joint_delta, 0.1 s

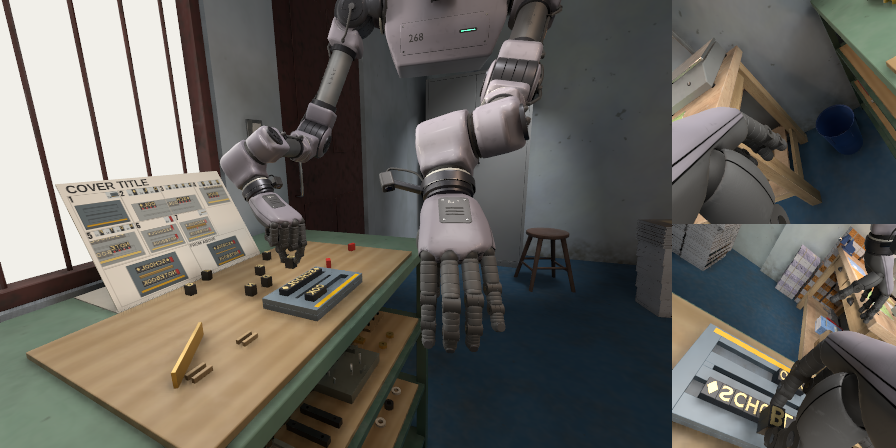R joints -2 24 93 58 -75 -68, 402 -319 91, 0 0 -100, 42 91 0, 6, tips 14 32 124, 22 60 125, 5 45 62, -12 43 56, -28 40 51. L joints 35 -18 41 152 42 -159, 622 -38 105, 0 0 -100, -100 0 0, 96, tips 15 12 123, 26 -105 124, 5 -106 125, -16 -106 122, -40 -102 103. Torso joints 678. Base. Camera 990 -59 292, -95 -25 -21, -24 97 -5

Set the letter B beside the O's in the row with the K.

R524414495413479507494t503513496i499487495m500500500r500500500l500500500 L500500499500499500500 B500500500
